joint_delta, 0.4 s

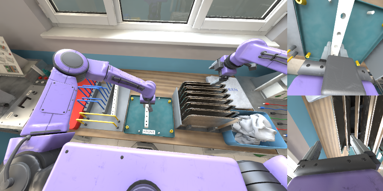R joints 149 57 27 102 -53 -72 -41, 554 -368 1115, 31 -1 -95, -95 1 -31, 94. L joints 105 10 52 100 -61 -63 101, 424 7 903, 0 1 -100, 4 -100 -1, 28. Torso joints 830. Base. Head 5 58. Camera 119 6 1531, 53 5 -85, 9 -100 0

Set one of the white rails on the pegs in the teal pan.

R501499501500502499501500 L470353537398542480535472 T499 B500500500
